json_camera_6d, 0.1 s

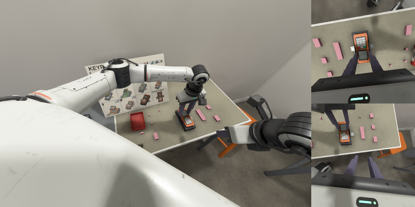R 291 124 431, 8 27 96, 100 -7 -6, 40. L 167 51 601, 0 62 78, -95 23 -18, 42. Base. Head 28 52. Camera 557, 0 -62 -79
{"right": {"position": [0.291, 0.124, 0.431], "rotation": [-0.053, -0.959, 0.278, 0.996, -0.072, -0.061], "gripper": 0.040}, "left": {"position": [0.167, 0.051, 0.601], "rotation": [0.298, 0.747, -0.595, -0.954, 0.235, -0.184], "gripper": 0.042}, "base": [0.000, 0.000, 0.000], "head": [0.497, 0.907]}

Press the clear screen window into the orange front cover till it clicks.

{"right": {"position": [0.291, 0.124, 0.431], "rotation": [-0.053, -0.959, 0.278, 0.996, -0.072, -0.061], "gripper": 0.040}, "left": {"position": [0.167, 0.050, 0.600], "rotation": [0.299, 0.746, -0.595, -0.954, 0.235, -0.185], "gripper": 0.052}, "base": [0.000, 0.000, 0.000], "head": [0.497, 0.907]}
